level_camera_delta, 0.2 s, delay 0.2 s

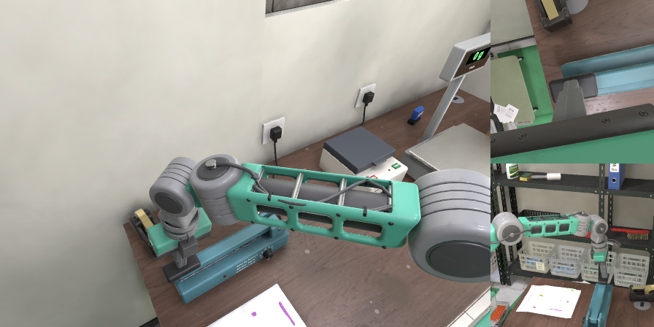R -140 618 339, -15 99 6, 83 9 54, 0. Camera 1503, 0 69 72, 100 -1 0

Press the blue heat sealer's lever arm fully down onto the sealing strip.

R502494501500500498501
